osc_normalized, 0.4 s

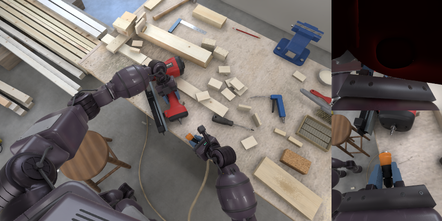R 614 8 53, 11 69 -71, 99 -13 2, 24. L 731 221 42, -12 -59 -80, 74 -59 33, 49. Camera 374 -33 916, 30 25 -92, 61 -79 -2

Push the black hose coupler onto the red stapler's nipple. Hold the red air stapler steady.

[-0.081, 0.113, -0.033, 0.043, 0.008, -0.417, 1.00, 0.000, 0.000, 0.000, 0.000, 0.000, 0.000, 0.17]
